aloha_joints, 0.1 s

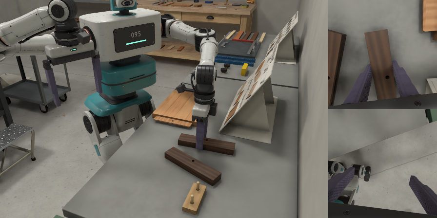R joints 128 75 -98 116 -68 111 -135, 341 -352 229, 0 1 -100, 0 -100 -1, 128. L joints 89 -4 -98 46 -85 84 -99, 565 -19 19, 0 0 -100, -52 85 0, 44. Torso joints 330. Base. Camera 1125 -635 602, -69 55 -48, 63 78 -2
[1.559, -0.076, -1.710, 0.802, -1.481, 1.460, -1.721, 0.35, 2.237, 1.307, -1.715, 2.025, -1.179, 1.932, -2.359, 1.00, 0.330, 0.000, 0.000, 0.000]

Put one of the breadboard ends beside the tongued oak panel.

[1.594, -0.065, -1.695, 0.825, -1.467, 1.489, -1.674, 0.27, 2.219, 1.320, -1.724, 2.018, -1.206, 1.920, -2.358, 0.69, 0.330, 0.000, 0.000, 0.000]
